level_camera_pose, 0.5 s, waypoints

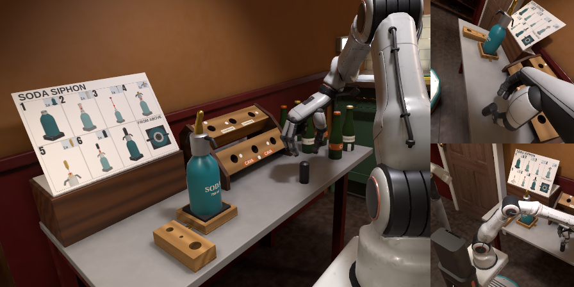R 278 393 1018, 0 100 0, -100 0 -3, 47, tips 21 32 176, 34 101 178, 9 100 178, -14 57 94, -30 56 85. Base. Camera 1278, -3 32 95, 100 8 0
R569598504500600500400500497047t500500500i500500500m500500500r500500500l500500500 B500500500

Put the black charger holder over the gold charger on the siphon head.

R570610504500600500400500497038t500504500i500496500m500495500l501500500
